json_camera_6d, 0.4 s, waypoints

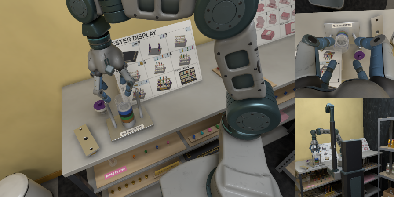R -110 -33 554, 10 71 70, -90 -23 37, 74, tips 0 -47 158, 46 0 158, 0 46 158, -46 0 158. Base. Camera 553, -11 -71 -69
{"arm": {"position": [-0.110, -0.033, 0.554], "rotation": [-0.425, 0.663, -0.616, -0.900, -0.234, 0.369], "gripper": 0.074, "thumb": [0.000, -0.047, 0.158], "index": [0.046, 0.000, 0.158], "middle": [0.000, 0.046, 0.158], "ring": [-0.046, 0.000, 0.158]}, "base": [0.000, 0.000, 0.000]}

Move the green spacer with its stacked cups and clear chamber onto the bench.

{"arm": {"position": [-0.099, -0.037, 0.557], "rotation": [-0.385, 0.672, -0.633, -0.917, -0.201, 0.344], "gripper": 0.074, "thumb": [0.000, -0.046, 0.157], "index": [0.047, 0.000, 0.157], "middle": [0.000, 0.047, 0.157], "ring": [-0.046, 0.000, 0.158]}, "base": [0.000, 0.000, 0.000]}
